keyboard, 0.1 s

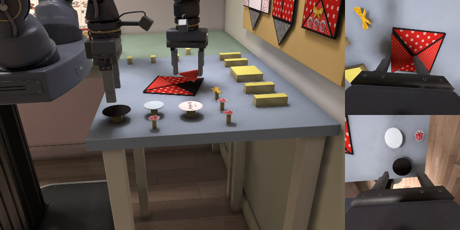R -144 235 641, 0 100 0, 5 0 -100, 78. L 35 264 855, 0 100 0, -97 0 25, 63. Camera 313, -2 43 90, 100 4 0

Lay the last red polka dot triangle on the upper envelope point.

L> f1 x4
